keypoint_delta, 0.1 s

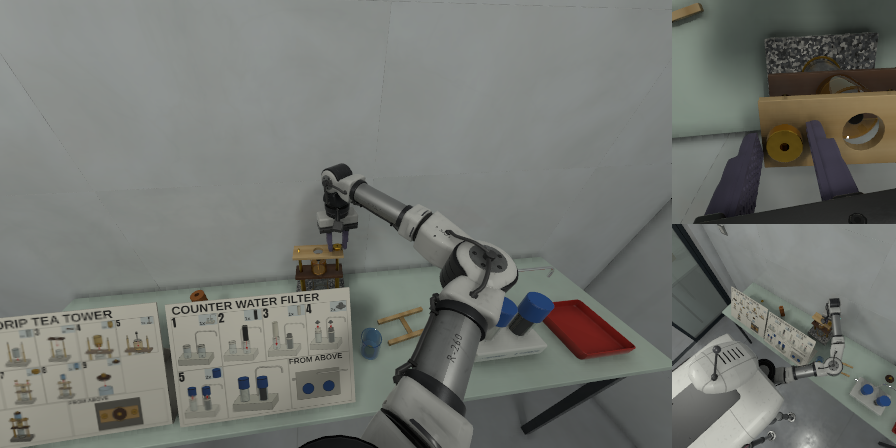R 4 452 535, 1 100 0, -97 1 -24, 35. Base. Camera 701, 0 57 82, 100 0 0

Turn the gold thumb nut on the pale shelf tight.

R500500500466501494535500506 B500500500
